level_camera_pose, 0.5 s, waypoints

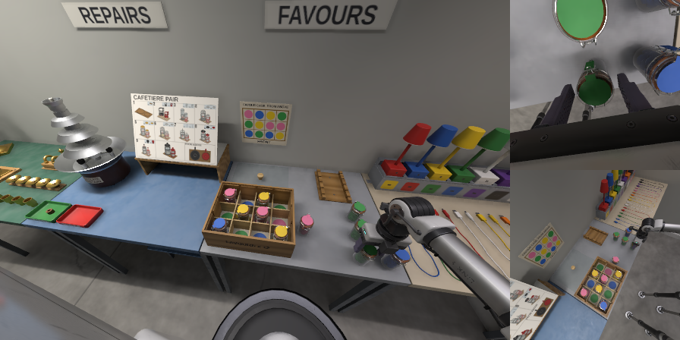R 377 574 239, 0 100 0, 99 0 -15, 65. Base. Camera 1413, 0 67 74, 100 0 0
R594644310500600500599500485065 B500500500

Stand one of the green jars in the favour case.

R594644310500600500599500485039
